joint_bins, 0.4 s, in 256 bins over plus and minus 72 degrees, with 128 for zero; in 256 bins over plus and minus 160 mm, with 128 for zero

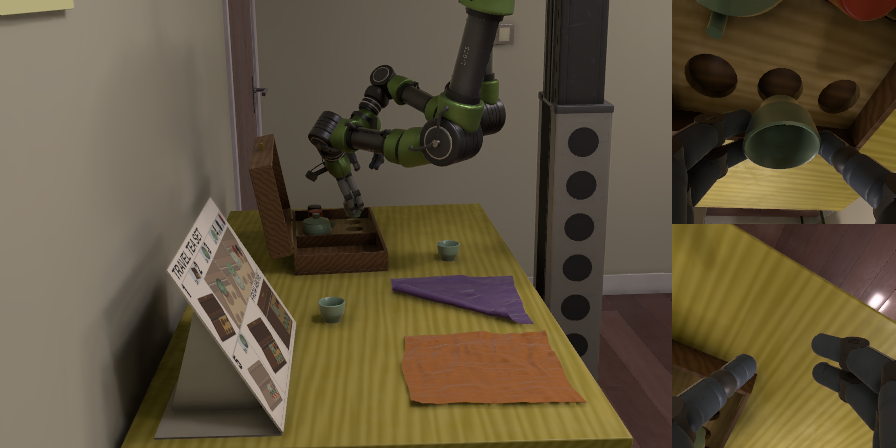R joints 46 -8 115 45 -100 108, 367 -391 136, 2 9 -100, -78 -62 -7, 39, tips 0 -29 145, 12 28 146, -12 28 146. L joints -37 9 85 43 -68 143, 388 -153 88, -30 -20 -93, 29 -95 11, 42, tips 0 30 145, 12 -30 147, -12 -29 147. Torso joints 727. Base. Camera 236 1889 619, 9 -96 -27, -100 -9 -3

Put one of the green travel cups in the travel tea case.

128 128 128 128 128 128 80 128 128 128 128 128 128 128 128 128 128 128 127 128 129 127 56 128 128 128 128 128 128 128 128 128 128 128 128 128
